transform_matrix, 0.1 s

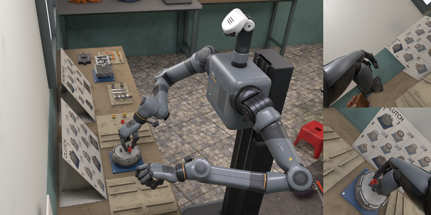R 520 -26 93, 0 1 -100, 99 14 0, 5, tips 16 30 123, 25 58 125, 6 45 63, -14 43 56. L 529 307 198, 64 -12 -75, -74 14 -66, 13, tips 17 -26 108, 26 -67 110, 6 -44 75, -13 -40 67. Base. Camera 731 1221 1154, -23 -80 -55, -97 25 4
right matrix: -0.136 0.991 -0.003 0.520 0.991 0.136 0.011 -0.026 0.012 -0.002 -1.000 0.093; gripper: 0.005; thumb: 0.016 0.030 0.123; index: 0.025 0.058 0.125; middle: 0.006 0.045 0.063; ring: -0.014 0.043 0.056
left matrix: -0.185 -0.742 0.644 0.529 -0.983 0.137 -0.123 0.307 0.003 -0.656 -0.755 0.198; gripper: 0.013; thumb: 0.017 -0.026 0.108; index: 0.026 -0.067 0.110; middle: 0.006 -0.044 0.075; ring: -0.013 -0.040 0.067
base: 0.000 0.000 0.000

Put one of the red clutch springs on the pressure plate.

right matrix: -0.137 0.991 -0.003 0.520 0.991 0.137 0.012 -0.026 0.013 -0.001 -1.000 0.089; gripper: 0.000; thumb: 0.019 0.038 0.121; index: 0.024 0.050 0.122; ring: -0.013 0.043 0.056
left index: 0.026 -0.067 0.109; ring: -0.013 -0.040 0.066
